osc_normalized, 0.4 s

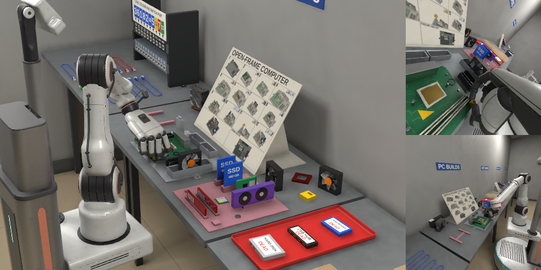R 363 197 824, 2 -6 -100, 25 -97 6, 0, tips 16 53 154, 34 77 157, 9 63 99, -14 58 89, -31 57 80. Base. Camera -632 -1629 1888, 50 76 -42, 83 -55 0

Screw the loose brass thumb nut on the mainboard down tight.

[0.000, 0.000, 0.000, 0.000, 0.000, 0.000, 1.00, 0.021, -0.002, -0.005, -0.011, 0.003, -0.001, 0.000, 0.000, 0.000, 0.000, 0.000, 0.000, 0.000, 0.000, 0.000, 0.000, 0.000, 0.000]
